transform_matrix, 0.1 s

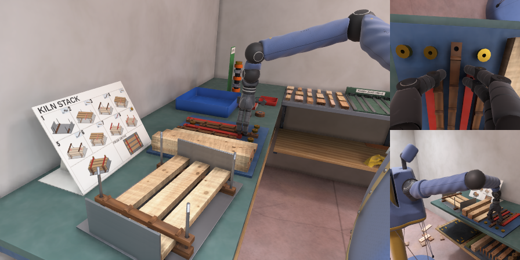R 707 -469 896, 0 1 -100, -27 96 1, 38, tips 0 -32 176, 15 30 178, -15 28 178. Base. Camera 193 617 1372, 55 -74 -39, -79 -61 5
matrix: -0.964 -0.267 -0.004 0.707 -0.267 0.964 0.006 -0.469 0.002 0.006 -1.000 0.896; gripper: 0.038; thumb: 0.000 -0.032 0.176; index: 0.015 0.030 0.178; middle: -0.015 0.028 0.178
base: 0.000 0.000 0.000

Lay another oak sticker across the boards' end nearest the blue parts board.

matrix: -0.964 -0.267 -0.004 0.707 -0.267 0.964 0.006 -0.466 0.002 0.007 -1.000 0.895; gripper: 0.042; index: 0.015 0.031 0.178; middle: -0.015 0.033 0.178
